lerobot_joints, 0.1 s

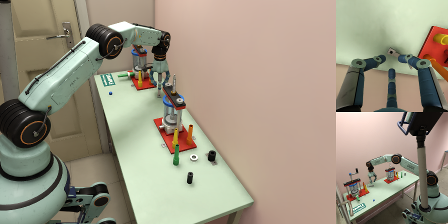R joints -33 48 52 -7 69 -37, 543 355 75, 0 1 -100, 32 95 1, 34, tips 0 -25 146, 21 12 146, -22 12 146. Torso joints 107. Base. Camera 158 -691 741, 31 73 -60, 93 -36 3
{"j1.pos": -33.0, "j2.pos": 47.8, "j3.pos": 52.4, "j4.pos": -6.9, "j5.pos": 69.3, "j6.pos": -36.7, "grip.pos": 24, "thumb_x.pos": 0.0, "thumb_y.pos": -24.7, "thumb_z.pos": 146.3, "index_x.pos": 21.3, "index_y.pos": 12.2, "index_z.pos": 146.3, "middle_x.pos": -21.8, "middle_y.pos": 12.3, "middle_z.pos": 146.3, "t1.pos": 107.0, "forward.pos": 0.0, "left.pos": 0.0, "turn_left.pos": 0.0}

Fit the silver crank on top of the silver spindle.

{"j1.pos": -32.9, "j2.pos": 48.2, "j3.pos": 52.8, "j4.pos": -6.9, "j5.pos": 68.5, "j6.pos": -36.6, "grip.pos": 24, "thumb_x.pos": 0.0, "thumb_y.pos": -24.8, "thumb_z.pos": 146.3, "index_x.pos": 21.3, "index_y.pos": 12.3, "index_z.pos": 146.3, "middle_x.pos": -21.9, "middle_y.pos": 12.3, "middle_z.pos": 146.2, "t1.pos": 107.0, "forward.pos": 0.0, "left.pos": 0.0, "turn_left.pos": 0.0}
